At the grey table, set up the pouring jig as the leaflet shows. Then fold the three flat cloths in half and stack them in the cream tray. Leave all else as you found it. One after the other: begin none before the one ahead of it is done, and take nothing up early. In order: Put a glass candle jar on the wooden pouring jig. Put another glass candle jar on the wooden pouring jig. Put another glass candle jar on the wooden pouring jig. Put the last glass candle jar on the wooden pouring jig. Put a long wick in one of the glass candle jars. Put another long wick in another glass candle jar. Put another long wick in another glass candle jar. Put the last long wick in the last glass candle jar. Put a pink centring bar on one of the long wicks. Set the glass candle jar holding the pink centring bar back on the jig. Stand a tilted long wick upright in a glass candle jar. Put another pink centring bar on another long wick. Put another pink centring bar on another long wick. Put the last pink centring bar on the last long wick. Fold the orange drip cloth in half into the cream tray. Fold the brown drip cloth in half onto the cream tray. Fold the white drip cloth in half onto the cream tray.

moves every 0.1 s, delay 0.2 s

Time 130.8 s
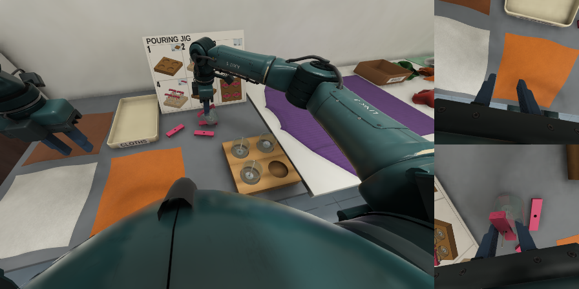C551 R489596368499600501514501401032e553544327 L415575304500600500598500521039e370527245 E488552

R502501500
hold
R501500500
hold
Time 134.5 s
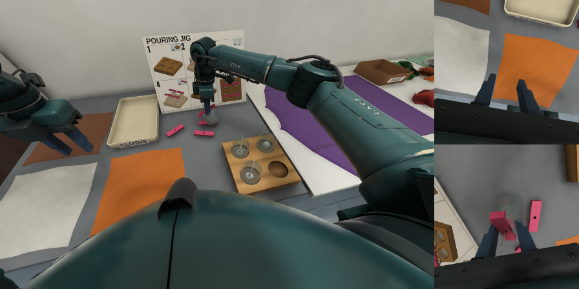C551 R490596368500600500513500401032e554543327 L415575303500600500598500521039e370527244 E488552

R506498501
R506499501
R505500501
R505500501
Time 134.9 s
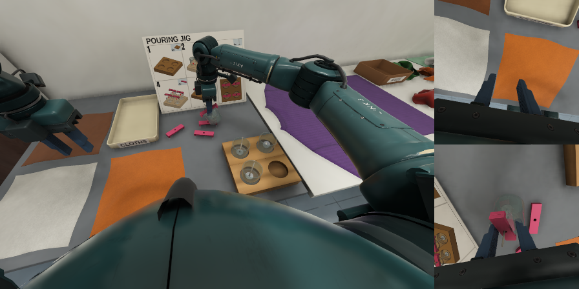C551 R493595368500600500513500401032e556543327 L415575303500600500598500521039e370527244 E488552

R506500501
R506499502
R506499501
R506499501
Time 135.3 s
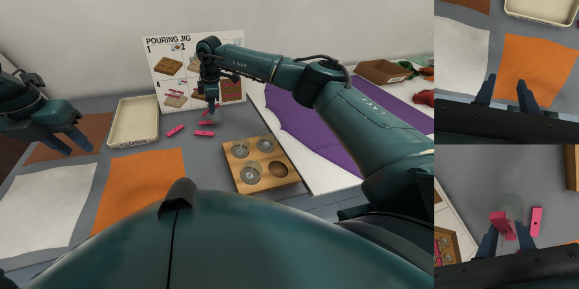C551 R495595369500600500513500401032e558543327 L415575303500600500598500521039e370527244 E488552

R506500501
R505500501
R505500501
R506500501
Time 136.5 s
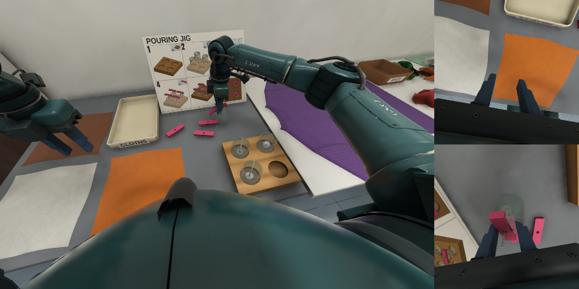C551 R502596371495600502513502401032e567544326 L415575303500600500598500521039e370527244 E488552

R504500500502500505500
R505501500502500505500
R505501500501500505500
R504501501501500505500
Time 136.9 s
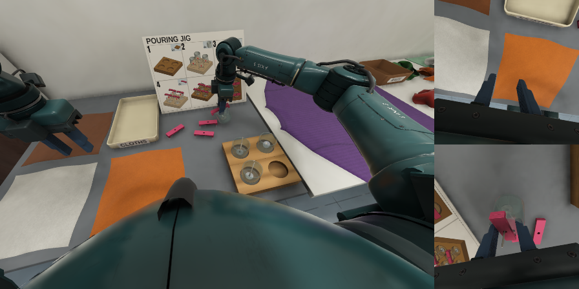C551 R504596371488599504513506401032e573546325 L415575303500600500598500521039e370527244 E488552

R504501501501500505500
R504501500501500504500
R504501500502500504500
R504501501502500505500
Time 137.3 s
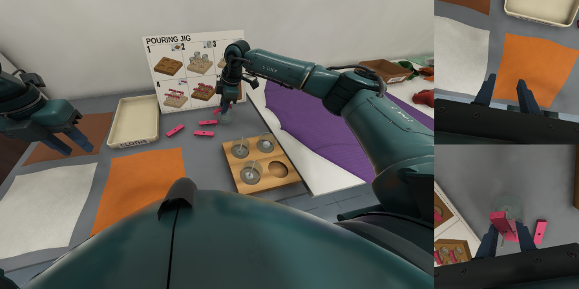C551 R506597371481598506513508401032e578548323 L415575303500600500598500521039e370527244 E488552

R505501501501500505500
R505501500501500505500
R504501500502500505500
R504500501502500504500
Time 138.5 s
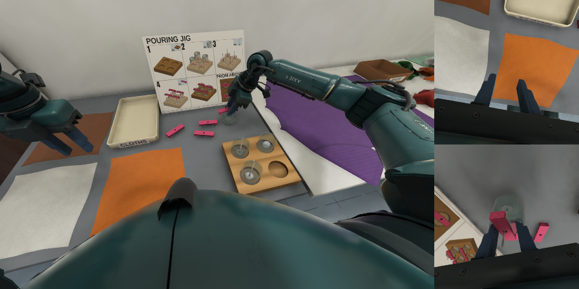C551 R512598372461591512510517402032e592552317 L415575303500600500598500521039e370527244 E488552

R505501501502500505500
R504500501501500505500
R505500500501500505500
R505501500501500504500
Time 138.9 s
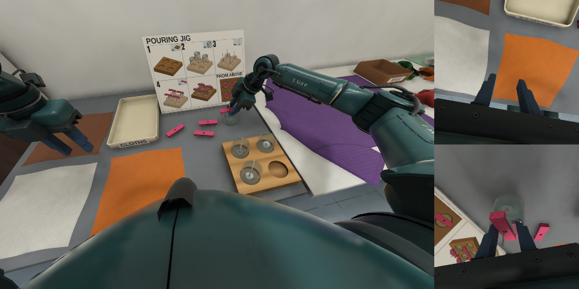C551 R513598372454588514508520402032e596554314 L415575303500600500598500521039e370527244 E488552

R505501501502500504500
R504501501502500504500
R503501500501500504500
R502500500500500503500
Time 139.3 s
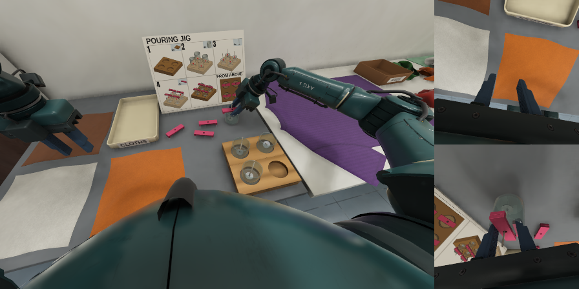C551 R515599373449584516507523403032e599556312 L415575303500600500598500521039e370527244 E488552

hold
hold
hold
hold
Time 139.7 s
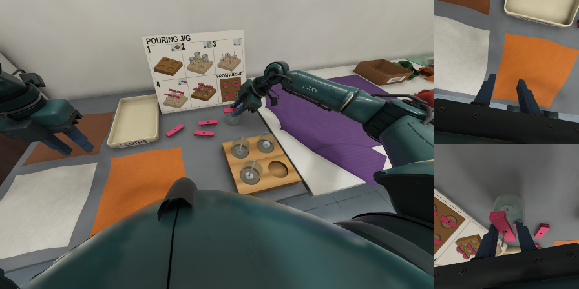C551 R516599373446582516506523403032e600556311 L415575303500600500598500521039e370527244 E488552

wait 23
R500501500
hold
R500502500
hold
R500503500
hold
R500500500
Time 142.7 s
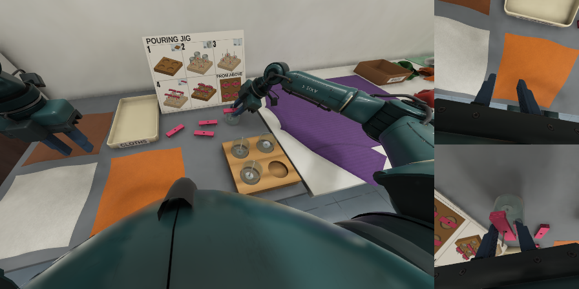C551 R516599373446582516506523403032e600556311 L415575303500600500598500521039e370527244 E488552

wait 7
R500500500500500500497
hold
hold
hold
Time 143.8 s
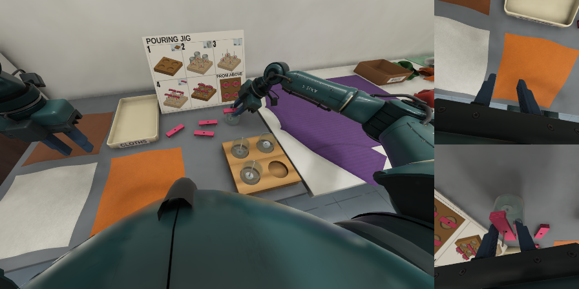C551 R516599373446582516506523403029e600556311 L415575303500600500598500521039e370527244 E488552

R500500500500500500497
hold
hold
hold
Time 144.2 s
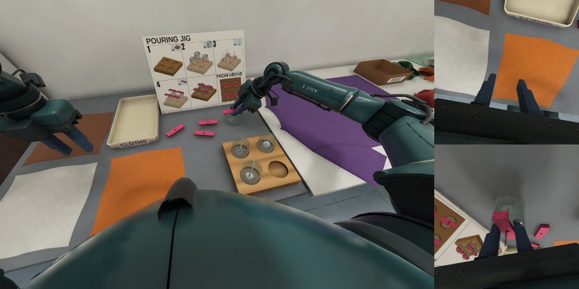C551 R516599373446582516506523403026e600556311 L415575303500600500598500521039e370527244 E488552

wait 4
R501500499
R501498499
R500497499
R500495499
R500494499
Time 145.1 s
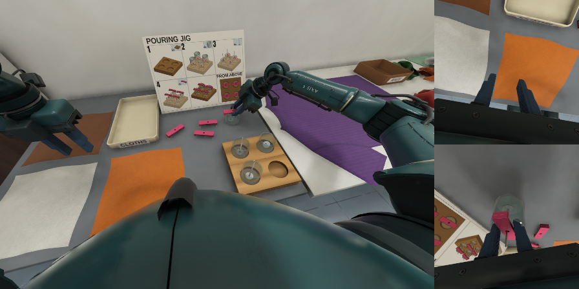C551 R516599373446582516506523403025e600556311 L415575303500600500598500521039e370527244 E488552

R500493499
R500494499
R500494499
R500494498
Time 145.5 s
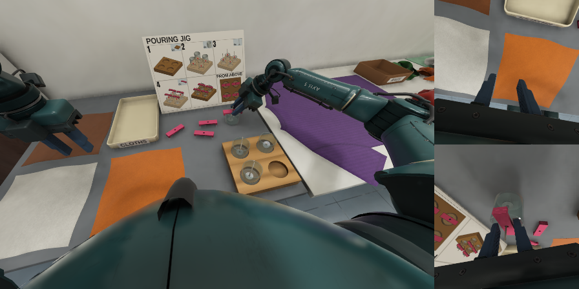C551 R516596372446582516506523403026e601555311 L415575303500600500598500521039e370527244 E488552

R500495499
R500497500
R500499500
hold
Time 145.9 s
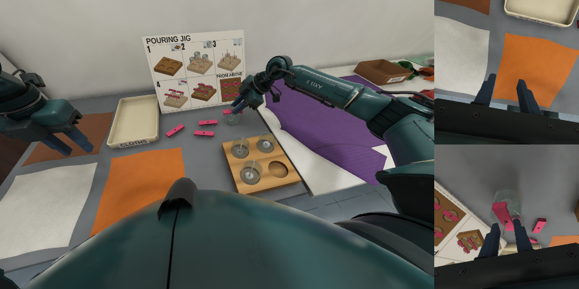C551 R516594372446582516506523403026e601554311 L415575303500600500598500521039e370527244 E488552

hold
R500499499500500500510
R500497499500500500526
R500494499
R500493499500500500536
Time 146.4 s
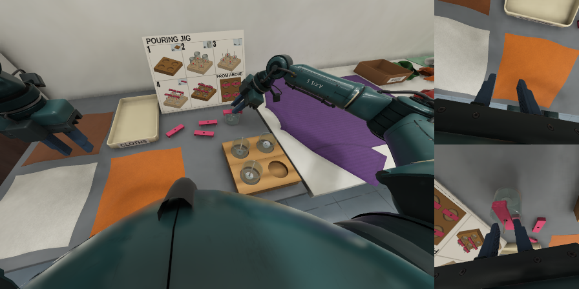C551 R516593371446582516506523403035e601554311 L415575303500600500598500521039e370527244 E488552

R500492498
R500492498500500500527
R500494499499500497500
R499497500498500493500
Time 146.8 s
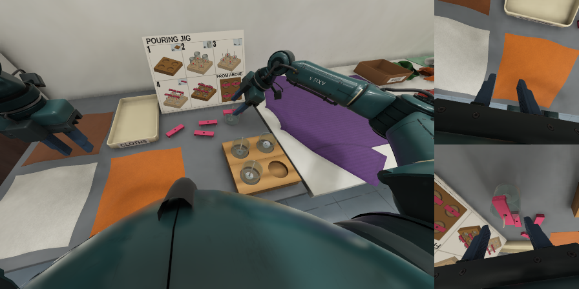C551 R516590371446582516506524403071e602553311 L415575303500600500598500521039e370527244 E488552

R499500501497499490500
R500501501496499488500
R501502501496499487500
R501502501497499487500
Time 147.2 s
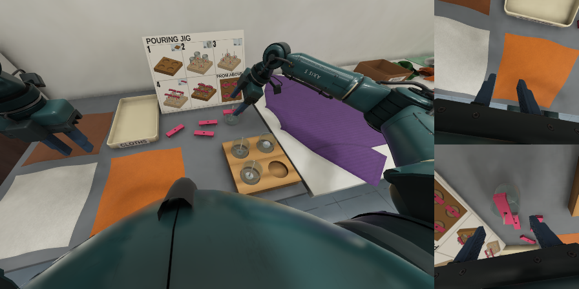C551 R516590371458590512510518402080e596550315 L415575303500600500598500521039e370527244 E488552

R500502501496500487500
R500501502496500487500
R501502501496499487500
R501502501496499487500
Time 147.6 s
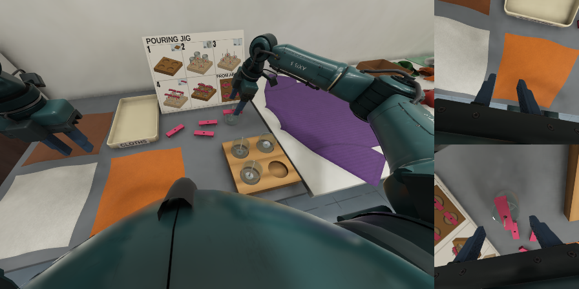C551 R516590371476597507514510401080e588546320 L415575303500600500598500521039e370527244 E488552

R501502501496499487500
R501501501497499488500
R500503501498500491500
R499506501499500495500
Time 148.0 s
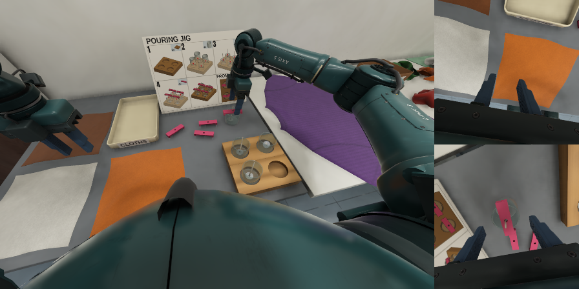C551 R517591372495600501516502401080e578543324 L415575303500600500598500521039e370527244 E488552

R499508501
R499507500
R500505500
R500504500
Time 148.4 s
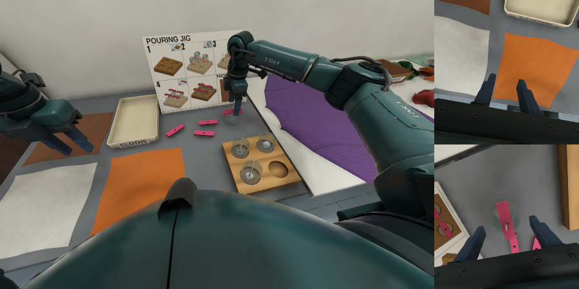C551 R517594372499600500516500401080e576544324 L415575303500600500598500521039e370527244 E488552

hold
hold
hold
R500503500
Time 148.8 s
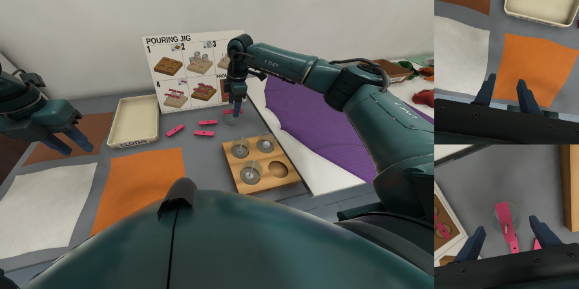C551 R517595372499600500517501401080e576544324 L415575303500600500598500521039e370527244 E488552

R500506500500500500497
R500510500
R500513500500500499497
R500516500
R500517500
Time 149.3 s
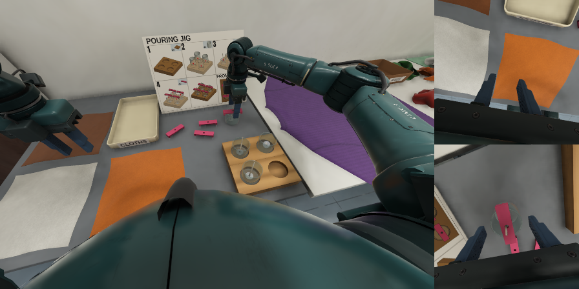C551 R517598372500600500516501401076e575546324 L415575303500600500598500521039e370527244 E488552

R500515500
R500513500
R500510500499500500500
R499506501
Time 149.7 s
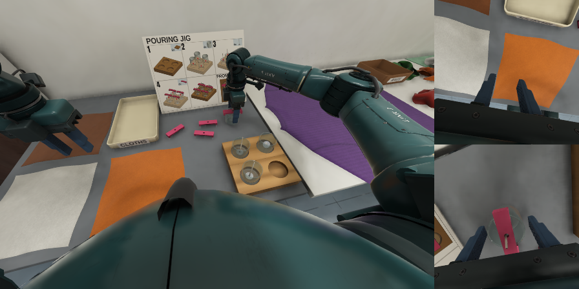C551 R517605372500600500516500401076e575549324 L415575303500600500598500521039e370527244 E488552

R499503500
R500501500
hold
hold
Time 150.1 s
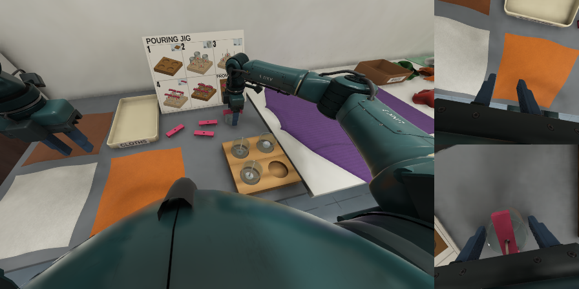C551 R516607372500600499517499401076e574550324 L415575303500600500598500521039e370527244 E488552

R500500500500500500495
hold
hold
R500500500500500500495
hold
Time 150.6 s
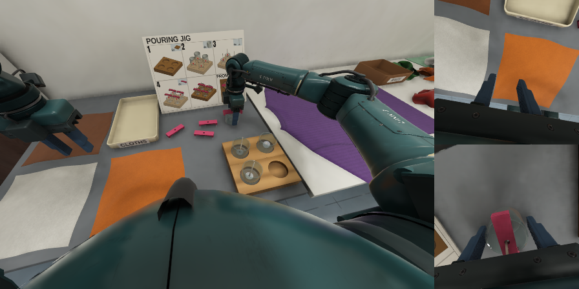C551 R516607372500600499516499401071e574550324 L415575303500600500598500521039e370527244 E488552

R500500500500500500495
hold
R500500500500500500495
hold
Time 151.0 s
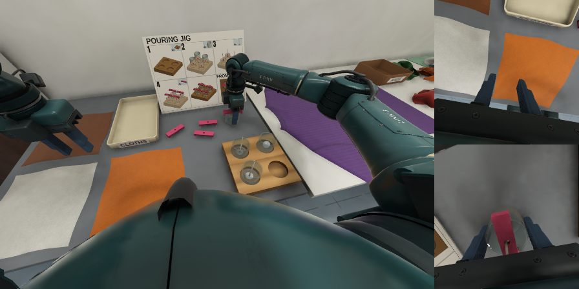C551 R516607372500600500516499401061e574550324 L415575303500600500598500521039e370527244 E488552

hold
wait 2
R501493499
R501486498
R502478497
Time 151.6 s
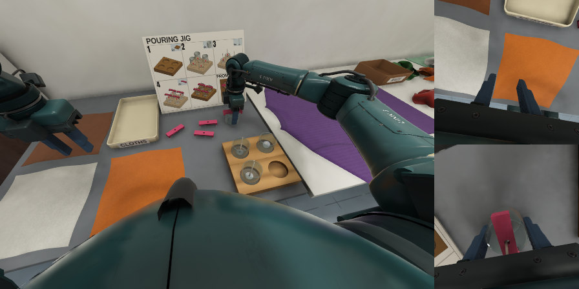C551 R516607372500600499516499401060e575549324 L415575303500600500598500521039e370527244 E488552

R503472496
R504466496
R504463495
R504463494
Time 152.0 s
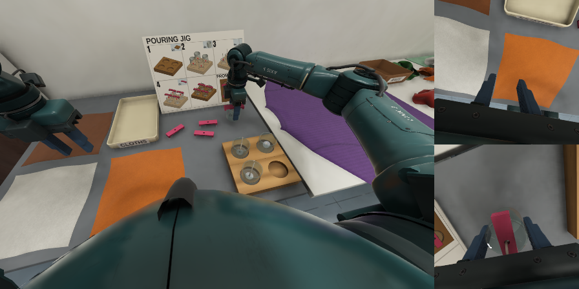C551 R518597371500600500516500401060e577544324 L415575303500600500598500521039e370527244 E488552

R504464493
R507468488
R510475481
R514486473500499500500
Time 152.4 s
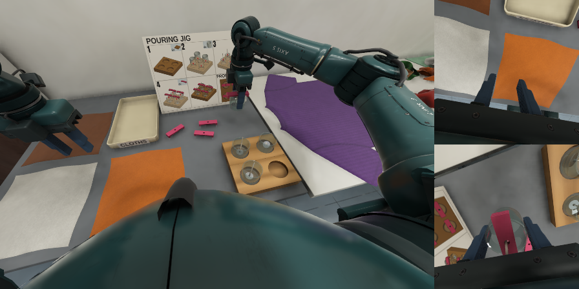C551 R520581368500600500516500401060e580538323 L415575303500600500598500521039e370527244 E488552

R515495468
R516499466499498500500
R516500467
R516500466499499500500
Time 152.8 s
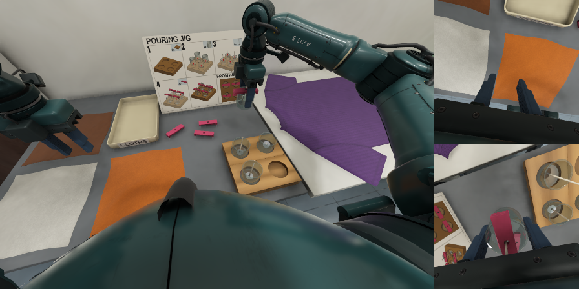C551 R526576356500600501518501402060e592537319 L415575303500600500598500521039e370527244 E488552

R517500466500499500500
R517500466500498500500
R516501466e524498483
R516500466499499500500
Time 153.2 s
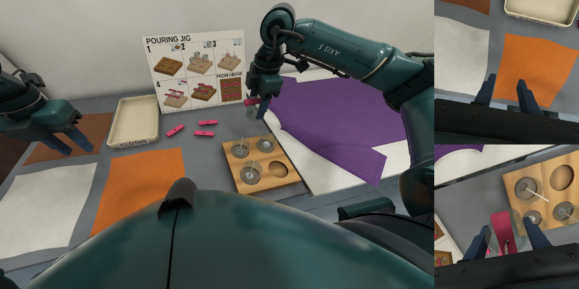C551 R533576341500600501520501402060e603538312 L415575303500600500598500521039e370527244 E488552

R516500466499499500500
R516500466499499500500
R516500466499498500500
R516500466
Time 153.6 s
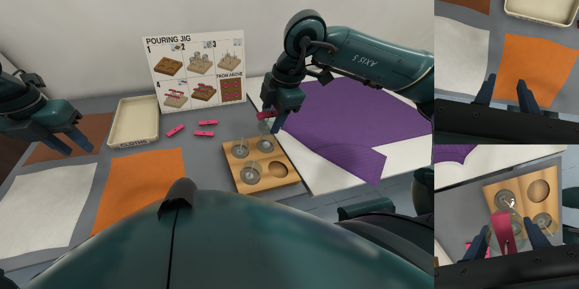C551 R541576326500600501522501402060e612538303 L415575303500600500598500521039e370527244 E488552

R516501468500499500500
R513510472500499500500
R510521479
R506530489
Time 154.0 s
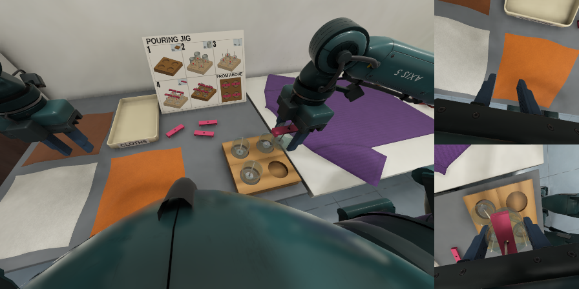C551 R548577312500600501524501403060e621538293 L415575303500600500598500521039e370527244 E488552

R502534496
R500531500
R500526500
R500520500
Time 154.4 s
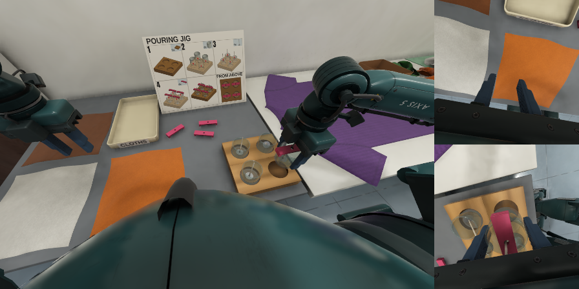C551 R550590308500600500524500403060e623542290 L415575303500600500598500521039e370527244 E488552

R500513500
R500506500
R500502500
hold
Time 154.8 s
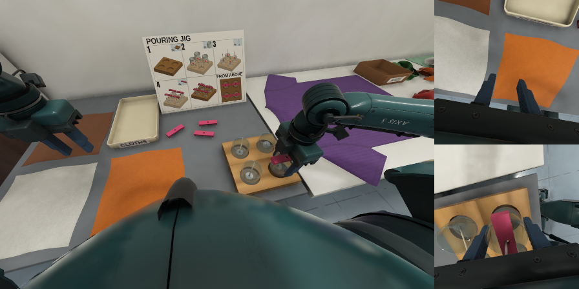C551 R550598308500600500524500403060e623544289 L415575303500600500598500521039e370527244 E488552

hold
hold
R499500500
R499501500
R499503500
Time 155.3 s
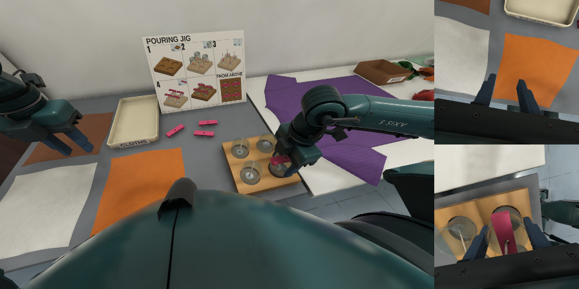C551 R550598308500600501524501403060e623544289 L415575303500600500598500521039e370527244 E488552

R499503500
R500503500
R500503500
R500503500
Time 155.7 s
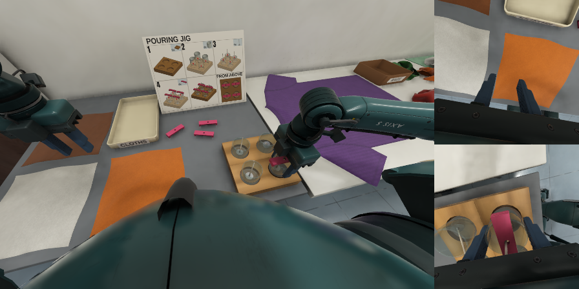C551 R550600308500600501524501403060e623544289 L415575303500600500598500521039e370527244 E488552

R500503500
R500503500
R500503500
R500502500
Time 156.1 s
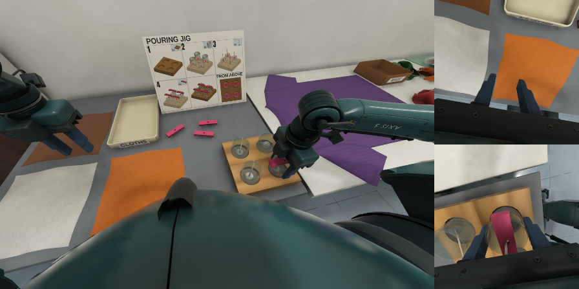C551 R550601308500600501524501403060e623545289 L415575303500600500598500521039e370527244 E488552

R500502500
R500502500
R500502500
R500502500
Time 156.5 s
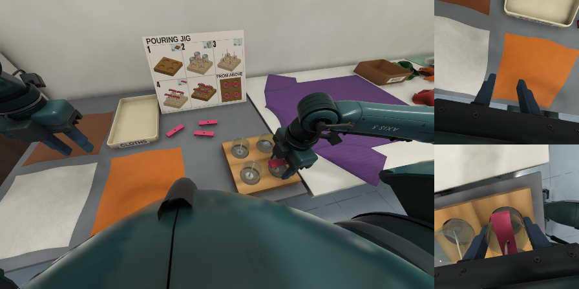C551 R550602308500600500524500403060e623545289 L415575303500600500598500521039e370527244 E488552

R500502500
R500500500
hold
hold
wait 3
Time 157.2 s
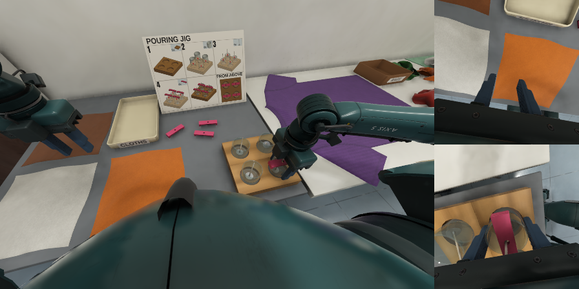C551 R550603308500600500524500403060e623545289 L415575303500600500598500521039e370527244 E488552

R500500500500500500513
hold
hold
hold
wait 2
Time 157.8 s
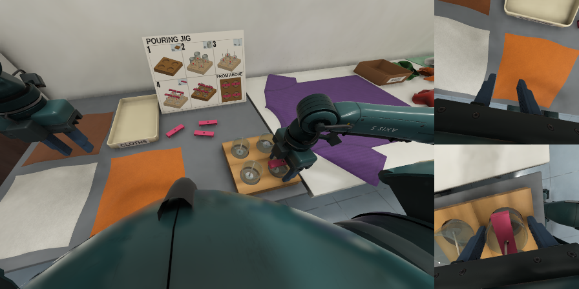C551 R550603308500600500524500403073e623545289 L415575303500600500598500521039e370527244 E488552

R500497500
R500493500
R500490500
R500487500
R500484500500499500500
